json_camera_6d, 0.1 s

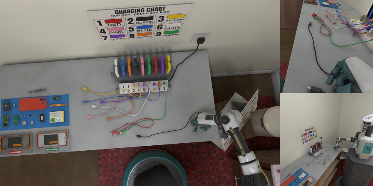R 332 198 1226, -16 52 84, -93 -37 4, 11, tips 17 28 106, 18 66 108, 6 43 74, -10 40 66, -22 39 59. Base. Camera 2091, -1 -17 -99
{"arm": {"position": [0.332, 0.198, 1.226], "rotation": [-0.330, 0.773, -0.542, -0.929, -0.367, 0.044], "gripper": 0.011, "thumb": [0.017, 0.028, 0.106], "index": [0.018, 0.066, 0.108], "middle": [0.006, 0.043, 0.074], "ring": [-0.010, 0.040, 0.066], "little": [-0.022, 0.039, 0.059]}, "base": [0.000, 0.000, 0.000]}

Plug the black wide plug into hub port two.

{"arm": {"position": [0.328, 0.211, 1.239], "rotation": [-0.330, 0.819, -0.469, -0.935, -0.351, 0.045], "gripper": 0.011, "thumb": [0.017, 0.029, 0.107], "index": [0.017, 0.065, 0.108], "middle": [0.006, 0.044, 0.074], "ring": [-0.010, 0.040, 0.065], "little": [-0.021, 0.039, 0.059]}, "base": [0.000, 0.000, 0.000]}
